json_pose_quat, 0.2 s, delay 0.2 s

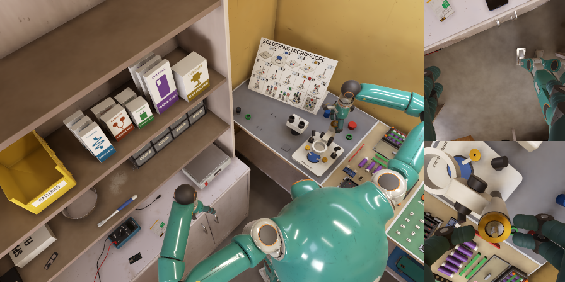R 419 -318 185, 0 1 -100, 91 -42 -1, 41, tips 0 -30 129, 12 28 131, -12 28 131. L 223 421 204, 0 0 -100, 0 -100 0, 126, tips 0 75 145, 12 -74 147, -12 -74 147. Base. Camera -198 390 1350, 54 -11 -84, -33 -94 -9
{"right": {"position": [0.419, -0.318, 0.185], "rotation": [0.007, -0.843, -0.537, -0.002], "gripper": 0.041, "thumb": [0.000, -0.030, 0.129], "index": [0.012, 0.028, 0.131], "middle": [-0.012, 0.028, 0.131]}, "left": {"position": [0.223, 0.421, 0.204], "rotation": [0.001, 1.000, 0.000, -0.001], "gripper": 0.126, "thumb": [0.000, 0.075, 0.145], "index": [0.012, -0.074, 0.147], "middle": [-0.012, -0.074, 0.147]}, "base": [0.000, 0.000, 0.000]}

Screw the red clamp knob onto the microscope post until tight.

{"right": {"position": [0.419, -0.318, 0.196], "gripper": 0.043, "index": [0.012, 0.030, 0.131], "middle": [-0.012, 0.029, 0.130]}}
